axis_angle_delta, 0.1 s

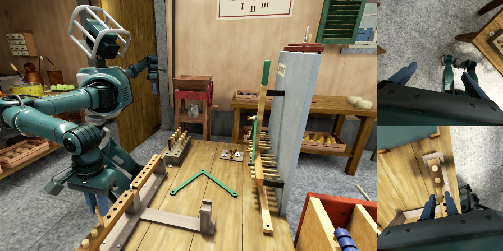R 79 -671 171, 0 0 -100, -88 47 0, 23. L 298 280 294, 0 0 -100, 0 -100 0, 110. Base. Camera 223 -1120 571, 21 91 -37, 97 -23 -1

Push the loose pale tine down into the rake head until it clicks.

right position: 0.0 0.0 1.2
left position: 0.0 0.0 0.0
base: 0.0 0.0 0.0
